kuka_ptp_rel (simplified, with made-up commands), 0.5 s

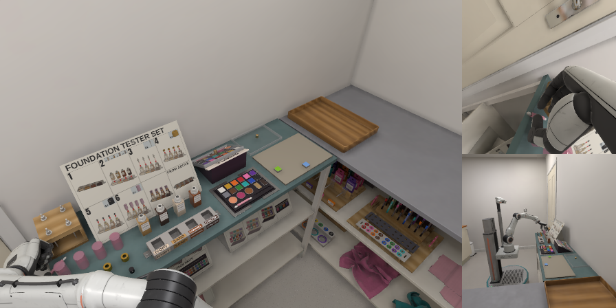R joints -44 26 82 -71 69 34, 650 349 18, 14 -40 -91, 99 12 10, 4, tips 25 48 154, 25 84 156, 9 62 104, -14 57 93, -30 56 84. Torso joints 296. Base. Camera -81 193 930, 60 -46 -66, -61 -79 0

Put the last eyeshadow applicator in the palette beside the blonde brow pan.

PTP_REL {A1 0.11, A2 0.10, A3 0.49, A4 -0.08, A5 -0.55, A6 0.62}
GRIP(5.2)
